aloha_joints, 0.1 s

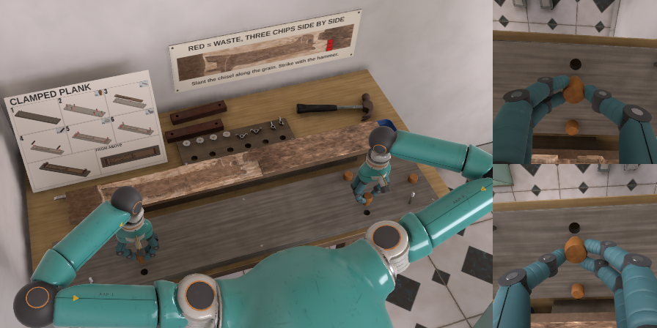R joints 118 114 -76 138 108 -87 -39, 352 -331 65, 1 -1 -100, 0 100 -1, 17, tips 0 -18 145, 12 19 146, -12 12 146. L joints 134 112 -92 137 -73 87 141, 355 327 65, 0 1 -100, 1 100 1, 17, tips 0 18 145, 12 -14 146, -12 -17 146. Torso joints 327. Base. Camera -474 304 1376, 61 -20 -77, -30 -95 0
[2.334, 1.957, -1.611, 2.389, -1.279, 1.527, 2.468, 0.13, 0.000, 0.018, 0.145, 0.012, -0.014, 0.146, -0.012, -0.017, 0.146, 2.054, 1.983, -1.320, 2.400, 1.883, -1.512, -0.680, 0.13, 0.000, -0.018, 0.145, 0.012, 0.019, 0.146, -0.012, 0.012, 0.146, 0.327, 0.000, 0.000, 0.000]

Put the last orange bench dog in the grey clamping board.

[2.330, 1.959, -1.613, 2.394, -1.283, 1.522, 2.470, 0.01, 0.000, -0.010, 0.131, 0.012, 0.007, 0.137, -0.012, 0.006, 0.136, 2.049, 1.986, -1.323, 2.404, 1.879, -1.506, -0.680, 0.01, 0.000, 0.000, 0.137, 0.012, 0.000, 0.138, -0.012, 0.001, 0.141, 0.327, 0.000, 0.000, 0.000]
